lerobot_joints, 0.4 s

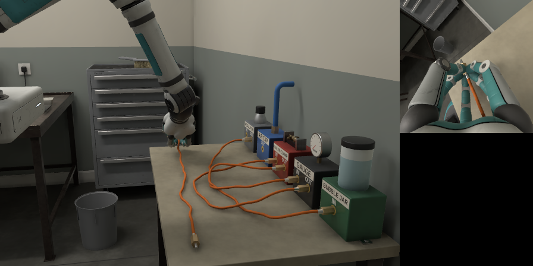R joints -13 47 107 83 44 36, 564 297 43, 7 73 -68, -6 -68 -73, 9, tips 0 -14 142, 11 -4 143, 8 9 143, -8 9 143, -12 -5 143. Torso joints 685. Base. Camera 410 -897 384, 18 95 -26, 98 -19 0
{"j1.pos": -13.2, "j2.pos": 47.2, "j3.pos": 106.8, "j4.pos": 82.6, "j5.pos": 44.2, "j6.pos": 36.5, "grip.pos": 6, "thumb_x.pos": 0.0, "thumb_y.pos": -13.8, "thumb_z.pos": 141.7, "index_x.pos": 11.0, "index_y.pos": -4.5, "index_z.pos": 143.0, "middle_x.pos": 7.8, "middle_y.pos": 8.6, "middle_z.pos": 143.2, "ring_x.pos": -8.3, "ring_y.pos": 8.8, "ring_z.pos": 143.0, "little_x.pos": -11.5, "little_y.pos": -5.1, "little_z.pos": 143.2, "t1.pos": 684.6, "forward.pos": 0.0, "left.pos": 0.0, "turn_left.pos": 0.0}

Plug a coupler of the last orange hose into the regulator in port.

{"j1.pos": -13.2, "j2.pos": 43.5, "j3.pos": 108.0, "j4.pos": 80.1, "j5.pos": 44.6, "j6.pos": 40.0, "grip.pos": 0, "thumb_x.pos": 0.0, "thumb_y.pos": -4.3, "thumb_z.pos": 136.0, "index_x.pos": -9.4, "index_y.pos": 3.5, "index_z.pos": 127.6, "middle_x.pos": -5.9, "middle_y.pos": -8.6, "middle_z.pos": 127.0, "ring_x.pos": 5.5, "ring_y.pos": -8.1, "ring_z.pos": 127.8, "little_x.pos": 8.7, "little_y.pos": 3.1, "little_z.pos": 127.5, "t1.pos": 684.5, "forward.pos": 0.0, "left.pos": -0.1, "turn_left.pos": 0.0}
